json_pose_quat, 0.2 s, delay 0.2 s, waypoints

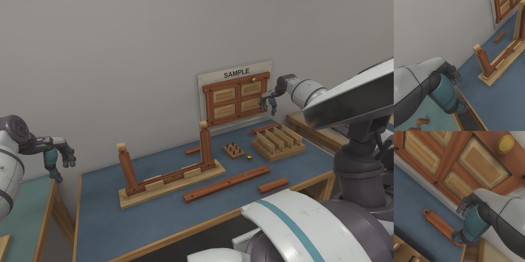R 1011 -497 960, 3 -9 -100, 99 12 2, 59, tips 22 18 153, 34 98 155, 9 98 155. L 700 618 1135, 0 1 -100, -96 30 0, 61, tips 21 -17 153, 34 -99 155, 9 -99 154. Base. Camera -65 370 1610, 82 -28 -50, -37 -93 -9
{"right": {"position": [1.011, -0.497, 0.960], "rotation": [0.043, 0.662, 0.748, -0.024], "gripper": 0.059, "thumb": [0.022, 0.018, 0.153], "index": [0.034, 0.098, 0.155], "middle": [0.009, 0.098, 0.155]}, "left": {"position": [0.700, 0.618, 1.135], "rotation": [0.000, -0.593, 0.805, 0.003], "gripper": 0.061, "thumb": [0.021, -0.017, 0.153], "index": [0.034, -0.099, 0.155], "middle": [0.009, -0.099, 0.154]}, "base": [0.000, 0.000, 0.000]}

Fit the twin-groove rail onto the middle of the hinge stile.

{"right": {"position": [1.035, -0.464, 0.880], "rotation": [0.014, 0.709, 0.705, -0.010], "middle": [0.009, 0.098, 0.154]}, "left": {"position": [0.699, 0.619, 1.134], "rotation": [0.002, -0.593, 0.805, 0.000], "thumb": [0.022, -0.016, 0.153], "index": [0.034, -0.098, 0.155]}, "base": [0.000, 0.001, 0.000]}
